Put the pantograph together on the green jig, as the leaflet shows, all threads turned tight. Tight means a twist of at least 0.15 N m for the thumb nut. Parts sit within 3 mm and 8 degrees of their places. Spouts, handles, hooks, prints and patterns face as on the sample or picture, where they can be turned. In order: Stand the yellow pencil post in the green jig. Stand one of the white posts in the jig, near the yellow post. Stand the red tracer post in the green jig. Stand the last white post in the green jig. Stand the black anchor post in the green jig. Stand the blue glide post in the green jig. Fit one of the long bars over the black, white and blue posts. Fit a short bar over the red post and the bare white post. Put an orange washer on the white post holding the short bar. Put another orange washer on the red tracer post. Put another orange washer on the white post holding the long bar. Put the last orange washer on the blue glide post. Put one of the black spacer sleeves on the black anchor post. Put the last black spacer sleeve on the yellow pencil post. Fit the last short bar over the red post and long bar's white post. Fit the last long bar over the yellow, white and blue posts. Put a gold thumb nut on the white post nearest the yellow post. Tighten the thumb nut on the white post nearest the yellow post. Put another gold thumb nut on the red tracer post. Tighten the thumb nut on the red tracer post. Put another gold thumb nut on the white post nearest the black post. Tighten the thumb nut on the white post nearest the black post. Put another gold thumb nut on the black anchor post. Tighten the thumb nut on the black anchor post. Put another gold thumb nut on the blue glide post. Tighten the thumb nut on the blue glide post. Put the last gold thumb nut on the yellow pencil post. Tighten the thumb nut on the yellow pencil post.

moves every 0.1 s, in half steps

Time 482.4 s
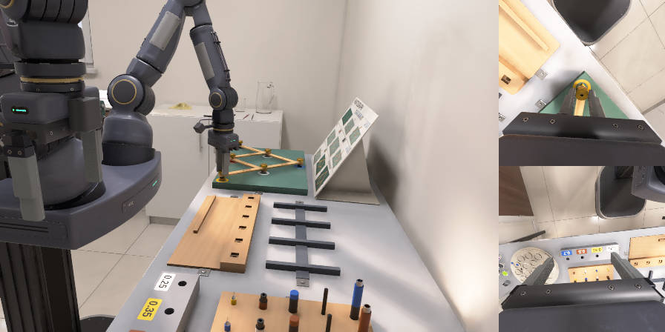C518 R446546353500600500514500599110e385457392 L483595520500600500442500581024e455465538

L500500500500606500500
L498498500500606500500
L498498500500604498500
L498500502500604498500
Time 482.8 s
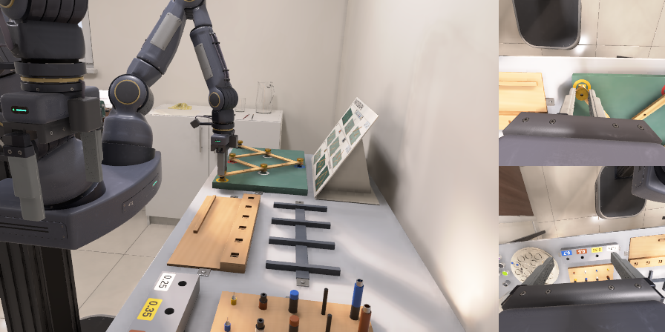C518 R446546353500600500514500599110e385457392 L483595520500600500528500596024e455467543

L500500502500604500500
L500498500500604500500
L500498500500608500500
L500500500500604498500e499510526
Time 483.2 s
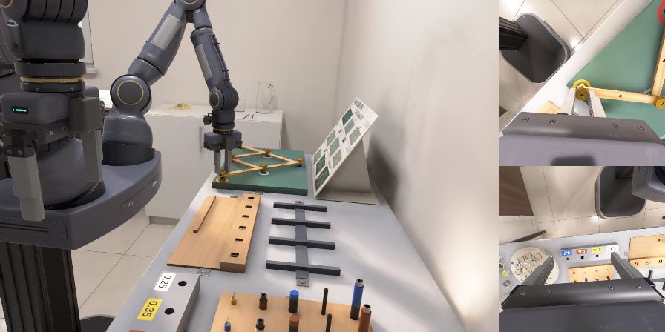C518 R446546353500600500514500599110e385457392 L483595520500600500588500547024e454469547

L498500500500608498500
L498498502500608500500
L500498502500606500500
L500498500500604500500
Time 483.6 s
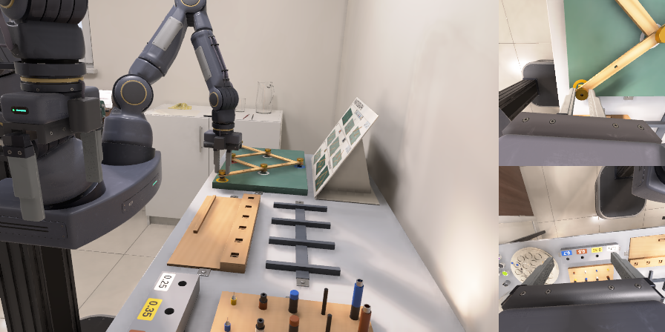C518 R446546353500600500514500599110e385457392 L483595520500600500595500470024e454471552

L500500500500606498500
L498500500500606498500
L498498500500604498500
L500498500500586500500
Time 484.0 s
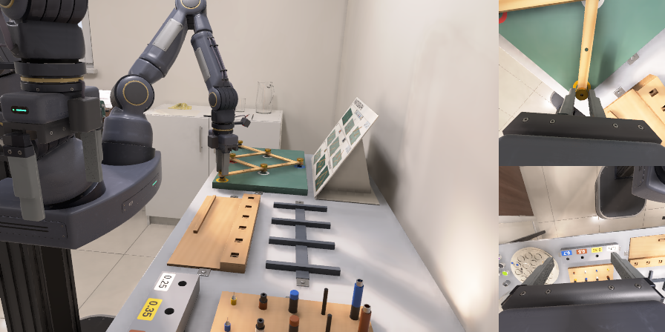C518 R446546353500600500514500599110e385457392 L483595520500600500554500416024e454473556

L500498500500568500510
L500500500500540500507
hold
hold
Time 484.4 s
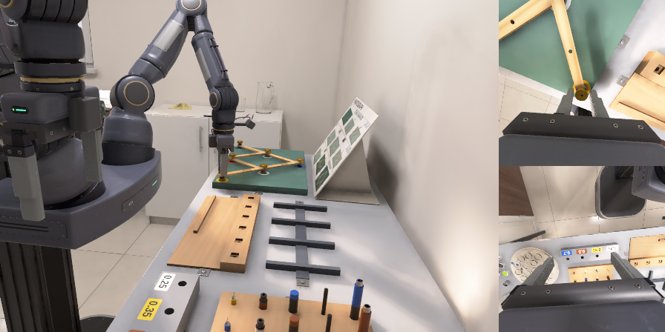C518 R446546353500600500514500599110e385457392 L483595520500600500524500403031e454474557

L498498502498494498500
L496498502500472500500
L496500500500446500500e500498496
L498500500500422500500
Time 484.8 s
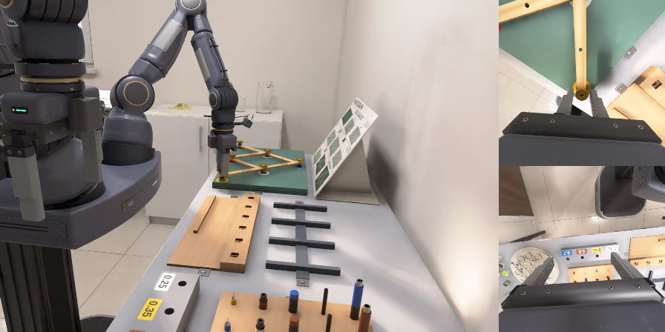C518 R446546353500600500514500599110e385457392 L483596520500600500550500414031e454474557

L498498500500404500500
L500498500500396500500
L498498500500394500500
L498498500500396500500
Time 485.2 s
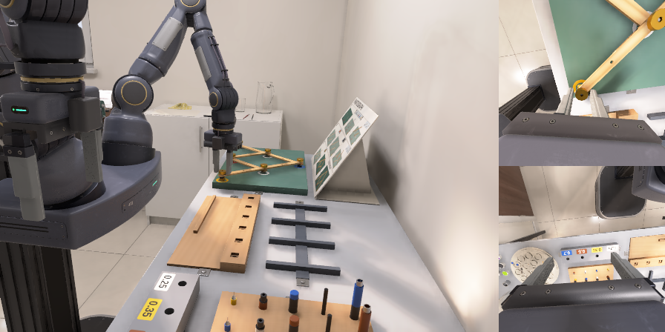C518 R446546353500600500514500599110e385457392 L483595520500600500594500465031e454472553

L498500500500396500500
L500500500500394500500
L498498500500396500500
L498498500500396500500
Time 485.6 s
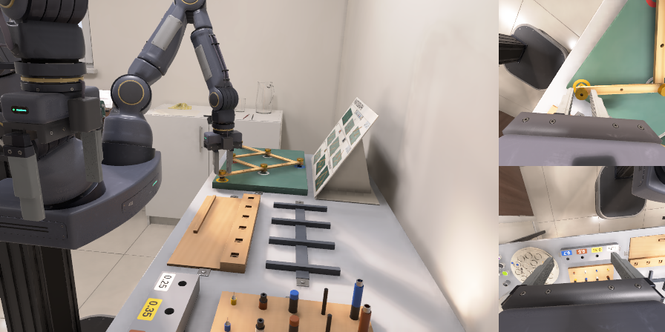C518 R446546353500600500514500599110e385457392 L483595520500600500587500550031e454469548

L498500502500394500500e502494486
L500500502500394500500
L498500500500396500500
L498498500500396500500
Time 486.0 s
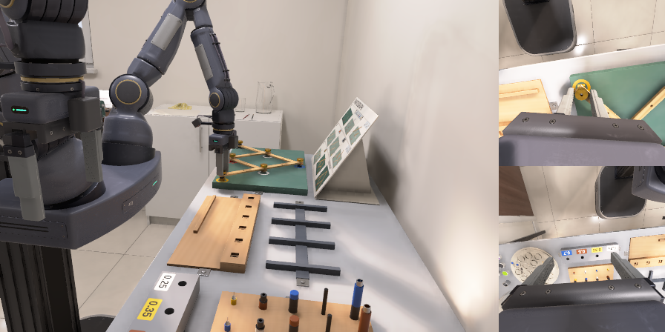C518 R446546353500600500514500599110e385457392 L483595520500600500525500597031e455468544

L498498500500394500500
L498498500500394500500
L498500500500396500500
L498500500500394500500
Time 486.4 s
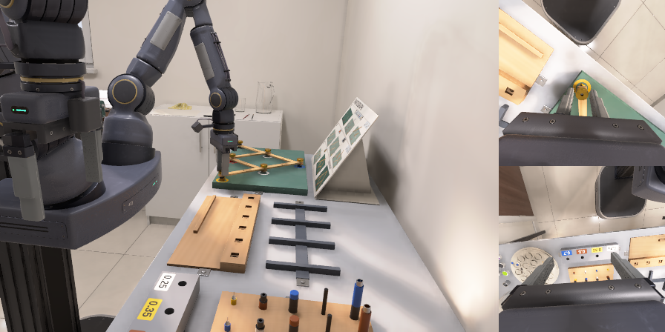C518 R446546353500600500514500599110e385457392 L483595520500600500457500590031e455466539

L498500500500396500500
L498498500500398498500
L498498502500396500500e500494480
L498498502498396500500
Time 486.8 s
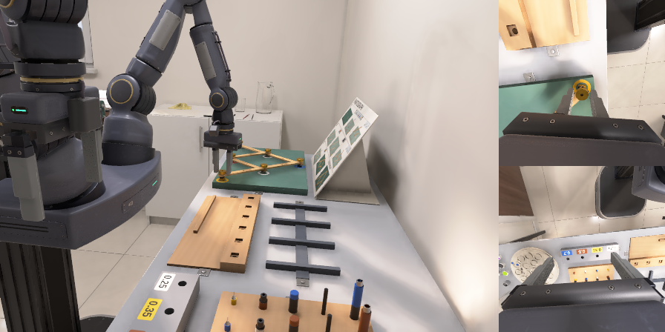C518 R446546353500600500514500599110e385457392 L483595520500600500405500532031e456464533

L498500502500396500500
L498500500500396500500
L500500500500398500500
L498498500500412500500
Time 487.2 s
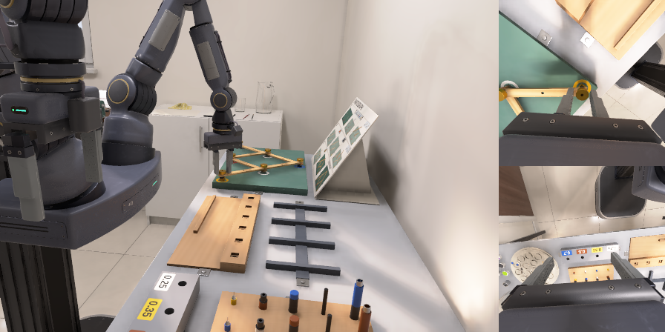C518 R446546353500600500514500599110e385457392 L483595520500600500414500448031e457463526

L498498500500434500500
L498500500500464500500
hold
hold
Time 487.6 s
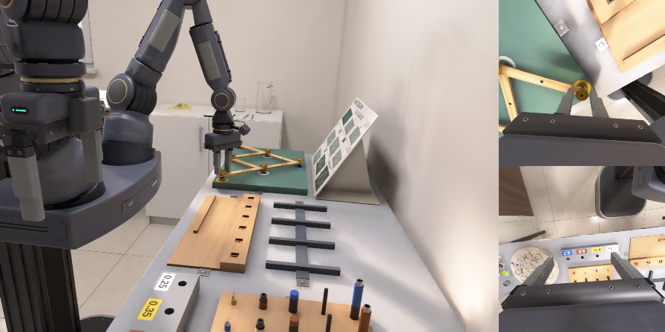C518 R446546353500600500514500599110e385457392 L483595520500600500429500430031e457463523

L498498502500502498469
hold
L498498502500500500500
hold
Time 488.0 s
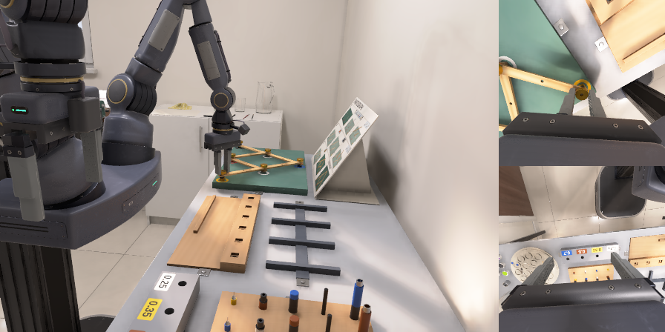C518 R446546353500600500514500599110e385457392 L483595520500600500428500430025e457463523

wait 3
L498500500
hold
hold
L498500500500526500500
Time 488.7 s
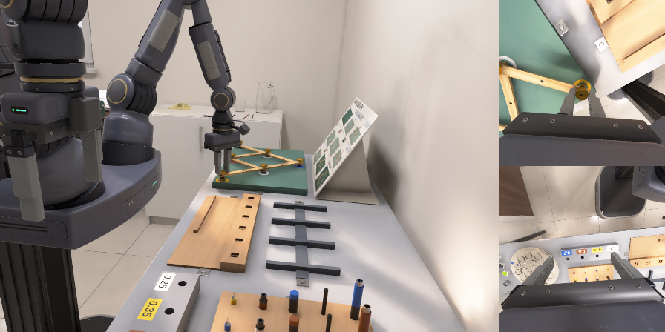C518 R446546353500600500514500599110e385457392 L483595520500600500427500432024e457463523

L498500500500556500500
L498500500500582500500
L498500500500596500500e497506538
L498500502500604500500
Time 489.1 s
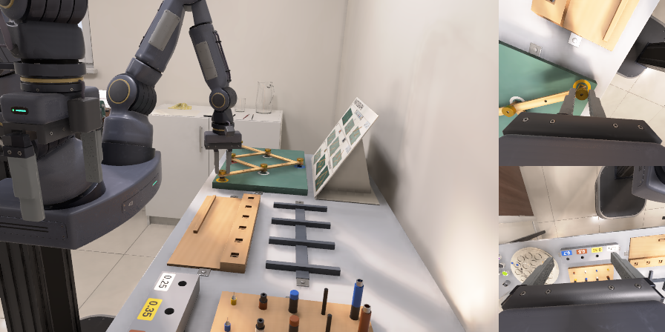C518 R446546353500600500514500599110e385457392 L483595520500600501401500489024e456463528

L498500502498604500500
L500500500500606500500
L500500500500606500500
L500500500500604500500
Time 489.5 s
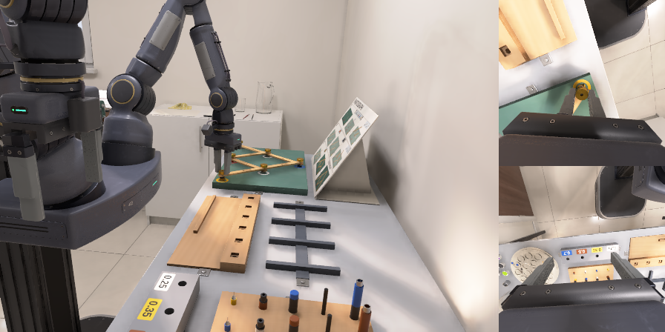C518 R446546353500600500514500599110e385457392 L483595520500600500423500563024e456465535

L498500502500606500500
L498500500500604500500
L498500500500606500500
L500500500500606500500
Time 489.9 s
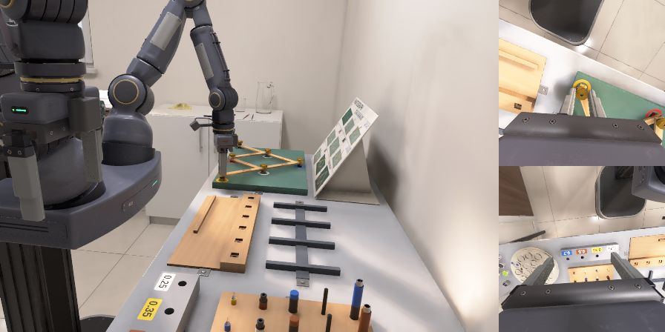C518 R446546353500600500514500599110e385457392 L483595520500600500491500600024e455466541

L500500502500606500500
L498500502500606500500
L498500500500608498500
L498500500500606498500e499512526
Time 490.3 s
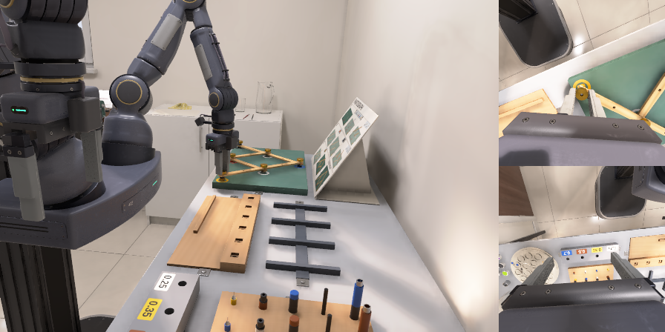C518 R446546353500600500514500599110e385457392 L483595520500600500565500576024e455468545

L500500500500606500500
L500500502500604500500
L500500502500606500500
L500500500500604498500
